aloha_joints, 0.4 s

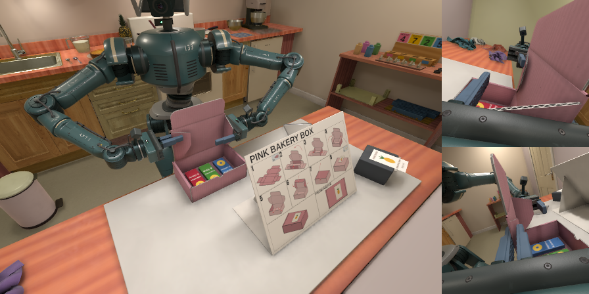R joints 69 52 -94 97 -3 55 -107, 403 -55 1000, -20 98 0, 97 20 -10, 6. L joints 79 59 -114 113 34 33 -143, 405 65 986, 20 -98 0, -98 -19 10, 85. Torso joints 398. Base. Camera 1026 -99 1426, -75 24 -61, 31 95 -1
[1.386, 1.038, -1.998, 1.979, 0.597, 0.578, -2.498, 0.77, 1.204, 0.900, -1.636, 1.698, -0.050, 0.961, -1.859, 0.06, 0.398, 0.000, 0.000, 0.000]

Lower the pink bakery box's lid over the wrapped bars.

[1.416, 0.918, -2.088, 1.785, 0.662, 0.705, -2.080, 0.77, 1.251, 0.754, -1.712, 1.477, 0.031, 1.042, -1.474, 0.04, 0.399, 0.000, 0.000, 0.000]
